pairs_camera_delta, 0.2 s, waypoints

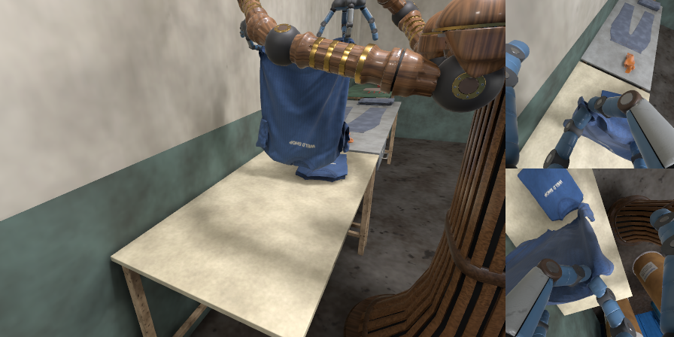R 384 -536 1163, 5 92 38, -11 39 -92, 0, tips 0 -11 175, 116 0 177, 1 9 173, -116 0 177. L 40 -583 1325, 23 26 94, 60 -80 7, 0, tips 0 11 175, 116 0 176, 0 -9 173, -115 0 177. Base. Camera 1492, -6 -92 -39

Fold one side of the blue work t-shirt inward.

R: position x=+2 y=-2 z=+5 rotation rx=+0.4 ry=-0.3 rz=-0.2 grip=+1 thumb thumb_x=+0 thumb_y=+17 thumb_z=-11 index index_x=+0 index_y=+0 index_z=+0 middle middle_x=-1 middle_y=-24 middle_z=-18 ring ring_x=+0 ring_y=+0 ring_z=+0 | L: position x=+2 y=-3 z=+5 rotation rx=+0.2 ry=-0.1 rz=+0.0 grip=+1 thumb thumb_x=+0 thumb_y=-18 thumb_z=-12 index index_x=+0 index_y=+0 index_z=+0 middle middle_x=+0 middle_y=+24 middle_z=-18 ring ring_x=-1 ring_y=+0 ring_z=+0 | base forward=+0 left=+0 turn_left=+0.0
